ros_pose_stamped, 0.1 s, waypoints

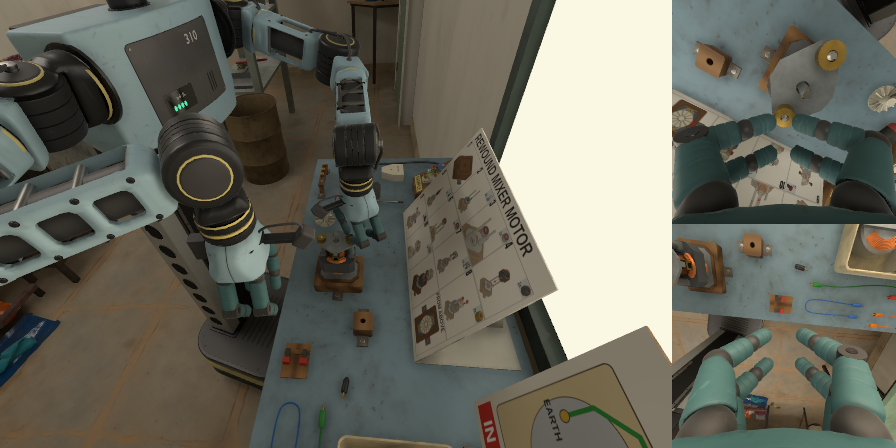R 403 -298 251, 0 0 -100, 37 -93 1, 24, tips 19 -20 131, 19 20 131, -19 21 131, -19 -20 131. L 467 -51 134, 0 1 -100, -73 68 0, 13, tips 18 14 109, 19 -14 109, -19 -14 109, -19 14 109. Base. Camera 611 -478 619, -29 65 -70, 94 34 -7
right_pose: {position: {x: 0.4028, y: -0.2984, z: 0.2513}, orientation: {x: 0.983, y: 0.186, z: 0.002, w: 0.002}}
right_gripper: {position: 0.0244}
right_thumb: {thumb_x: 0.0187, thumb_y: -0.0203, thumb_z: 0.1311}
right_index: {index_x: 0.0186, index_y: 0.0203, index_z: 0.1313}
right_middle: {middle_x: -0.0186, middle_y: 0.0206, middle_z: 0.1306}
right_ring: {ring_x: -0.0186, ring_y: -0.0203, ring_z: 0.1307}
left_pose: {position: {x: 0.4666, y: -0.0507, z: 0.1338}, orientation: {x: -0.399, y: 0.917, z: 0.002, w: 0.001}}
left_gripper: {position: 0.0127}
left_thumb: {thumb_x: 0.0184, thumb_y: 0.0144, thumb_z: 0.1089}
left_index: {index_x: 0.0186, index_y: -0.0145, index_z: 0.1089}
left_middle: {middle_x: -0.0186, middle_y: -0.0143, middle_z: 0.1091}
left_ring: {ring_x: -0.0186, ring_y: 0.0142, ring_z: 0.1090}
base: {forward: 0.0000, left: 0.0000, turn_left: 0.000}

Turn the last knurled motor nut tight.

right_pose: {position: {x: 0.4024, y: -0.2986, z: 0.2519}, orientation: {x: 0.982, y: 0.187, z: -0.002, w: 0.002}}
right_gripper: {position: 0.0243}
right_thumb: {thumb_x: 0.0189, thumb_y: -0.0202, thumb_z: 0.1305}
right_index: {index_x: 0.0186, index_y: 0.0199, index_z: 0.1305}
right_middle: {middle_x: -0.0186, middle_y: 0.0212, middle_z: 0.1306}
right_ring: {ring_x: -0.0186, ring_y: -0.0206, ring_z: 0.1308}
left_pose: {position: {x: 0.4592, y: -0.0459, z: 0.1291}, orientation: {x: -0.598, y: 0.801, z: 0.003, w: 0.000}}
left_gripper: {position: 0.0130}
left_thumb: {thumb_x: 0.0189, thumb_y: 0.0142, thumb_z: 0.1087}
left_index: {index_x: 0.0186, index_y: -0.0139, index_z: 0.1086}
left_middle: {middle_x: -0.0186, middle_y: -0.0142, middle_z: 0.1082}
left_ring: {ring_x: -0.0186, ring_y: 0.0141, ring_z: 0.1081}
base: {forward: -0.0004, left: -0.0003, turn_left: 0.000}
